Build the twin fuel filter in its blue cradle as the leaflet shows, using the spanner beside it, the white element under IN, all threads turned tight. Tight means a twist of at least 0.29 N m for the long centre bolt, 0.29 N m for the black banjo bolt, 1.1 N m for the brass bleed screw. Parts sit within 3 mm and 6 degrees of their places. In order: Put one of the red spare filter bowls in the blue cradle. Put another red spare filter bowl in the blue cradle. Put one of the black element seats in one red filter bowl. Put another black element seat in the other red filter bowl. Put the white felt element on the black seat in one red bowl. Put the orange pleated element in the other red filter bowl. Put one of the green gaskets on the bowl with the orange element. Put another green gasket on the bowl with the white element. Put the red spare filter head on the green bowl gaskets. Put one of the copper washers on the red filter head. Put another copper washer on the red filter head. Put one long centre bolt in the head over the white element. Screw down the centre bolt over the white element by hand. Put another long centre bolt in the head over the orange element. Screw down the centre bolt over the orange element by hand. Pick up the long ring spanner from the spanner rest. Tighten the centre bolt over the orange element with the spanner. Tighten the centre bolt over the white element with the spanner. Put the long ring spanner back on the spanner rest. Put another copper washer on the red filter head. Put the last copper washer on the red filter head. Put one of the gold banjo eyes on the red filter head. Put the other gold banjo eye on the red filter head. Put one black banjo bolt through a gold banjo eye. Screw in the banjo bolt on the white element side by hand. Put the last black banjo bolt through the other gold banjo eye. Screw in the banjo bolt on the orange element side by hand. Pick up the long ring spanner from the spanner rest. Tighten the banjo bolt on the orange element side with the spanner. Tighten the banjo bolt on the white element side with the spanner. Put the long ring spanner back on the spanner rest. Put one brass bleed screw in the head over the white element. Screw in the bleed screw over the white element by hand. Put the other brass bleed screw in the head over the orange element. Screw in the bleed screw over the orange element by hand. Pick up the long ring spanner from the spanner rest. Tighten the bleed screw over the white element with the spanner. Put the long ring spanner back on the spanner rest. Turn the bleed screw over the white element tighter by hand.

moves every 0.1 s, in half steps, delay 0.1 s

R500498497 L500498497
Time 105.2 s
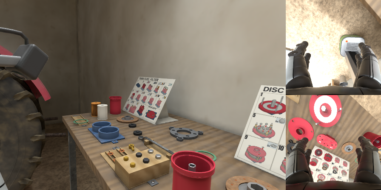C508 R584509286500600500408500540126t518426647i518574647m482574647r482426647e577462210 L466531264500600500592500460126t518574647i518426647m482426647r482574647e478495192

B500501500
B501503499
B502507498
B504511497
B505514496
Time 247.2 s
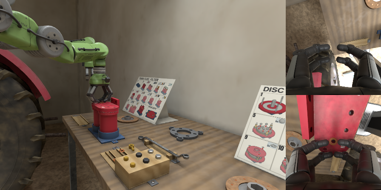C508 R443542460500600500427500432023t518481631i518520631m482510631r482489631e416480387 L406521542500600499533500406015t519515631i518484631m482485631r482516631e371469474

Ri500503500
Rt500498500i500500499
R500496497i500498500
R500490497i500496500
R500478497t500501500
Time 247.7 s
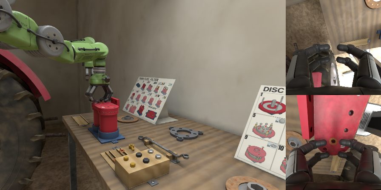C508 R443542460500600500427500432027t518477631i518521631m482519631r482482631e416480387 L406521542500600499533500406015t519515631i518484631m482485631r482516631e371469474

R498464497t500504500
R498466497
R498482497
hold
R500498497
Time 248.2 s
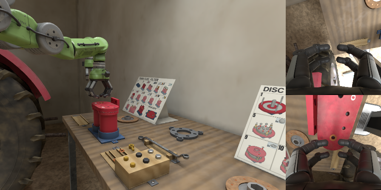C508 R443536460500600500427500432021t518481631i518518631m482519631r482482631e416478387 L406521542500600499533500406015t519515631i518484631m482485631r482516631e371469474

R500498497
hold
hold
R499498496
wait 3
R508468474
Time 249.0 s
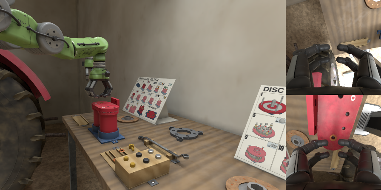C508 R443536459500600500427500432021t518481631i518518631m482519631r482482631e416478387 L406521542500600499533500406015t519515631i518484631m482485631r482516631e371469474

R519444448500502500500
R530456423500504500500
R535486406500504500500r500499500
R539508399498506501500
R539518401497506500500
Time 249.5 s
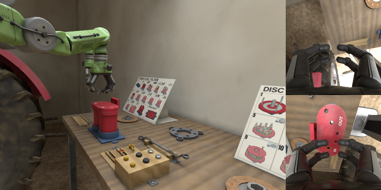C508 R451529440500600501425501434021t518481631i518518631m482519631r482481631e415478372 L406521542500600499533500406015t519515631i518484631m482485631r482516631e371469474

R539524401497506500500e490508440 Le501502502
R537524402t500499500i500501500
R539522401497504500500
R539524401497506500500e485518454
R539522401500506500500e485520456
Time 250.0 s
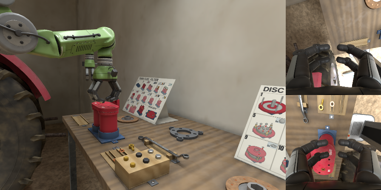C508 R461535416500600500422500438023t518481631i518519631m482519631r482481631e411481357 L406521542500600499533500406015t519515631i518484631m482485631r482516631e371470474

R537524402500504500500
R537528405499504498500
R534534412497506500500r500499500
R529544421497506500500
R527554432499504498500
